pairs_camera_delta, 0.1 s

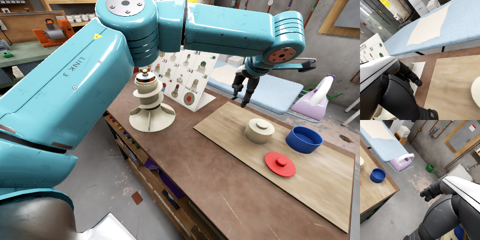R 464 35 -29, 0 74 67, 54 -56 62, 96, tips 15 -12 123, 21 106 124, 4 106 125. L 206 -78 469, 0 75 66, 3 66 -75, 36, tips 15 -11 125, 15 -82 126, 7 -44 74. Base. Head 33 42. Camera 428, 0 -74 -67

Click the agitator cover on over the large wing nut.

R: position x=+0 y=+0 z=+0 | L: position x=+58 y=+26 z=+2 rotation rx=+0.5 ry=+6.3 rz=+5.7 grip=+1 thumb thumb_x=+0 thumb_y=+1 thumb_z=+0 index index_x=+0 index_y=+0 index_z=+0 middle middle_x=+0 middle_y=+1 middle_z=+0 | base forward=+0 left=+0 turn_left=+0.0 | head pan=-0.1 tilt=-0.1
